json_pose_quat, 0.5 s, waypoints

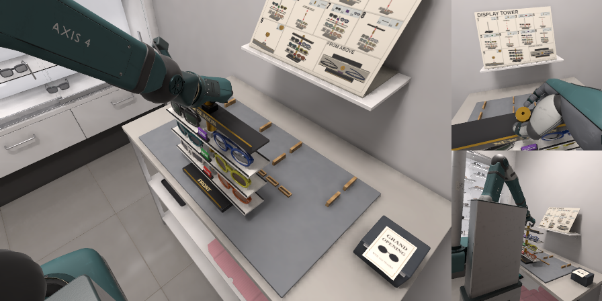R 248 -477 343, 64 -25 -72, -47 -87 -12, 23, tips 15 20 124, 15 74 126, 6 43 74. Base. Camera -196 -159 712, 54 -44 -71, -66 -75 -3
{"arm": {"position": [0.248, -0.477, 0.343], "rotation": [0.038, 0.894, -0.250, 0.370], "gripper": 0.023, "thumb": [0.015, 0.020, 0.124], "index": [0.015, 0.074, 0.126], "middle": [0.006, 0.043, 0.074]}, "base": [0.000, 0.000, 0.000]}

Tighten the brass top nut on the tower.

{"arm": {"position": [0.252, -0.479, 0.345], "rotation": [-0.004, 0.995, 0.061, 0.083], "gripper": 0.024, "middle": [0.006, 0.043, 0.075]}}
